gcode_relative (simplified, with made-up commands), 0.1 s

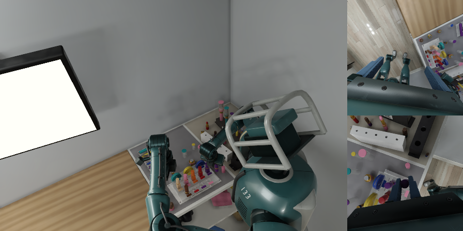R 252 -364 132, -14 -43 -89, -96 29 1, 19. L 415 -38 385, 0 0 -100, 0 -100 0, 110. Base. Camera 156 614 1253, 22 -75 -62, -98 -18 -13

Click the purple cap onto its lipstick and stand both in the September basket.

T1 G91 G1 X12.6 Y10.2 Z0.4 A0.0 B0.1 C1.9 S15.0
